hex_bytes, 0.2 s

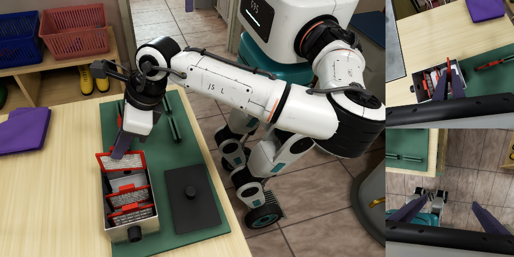R -27 395 934, 0 100 0, -25 0 97, 128. L -165 487 364, -43 90 -5, -10 0 100, 11. Base. Camera 669, 0 75 66, 100 -1 0

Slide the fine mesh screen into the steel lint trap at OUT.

8008008008008008000007C27FF87B8B280A682FFF800800800
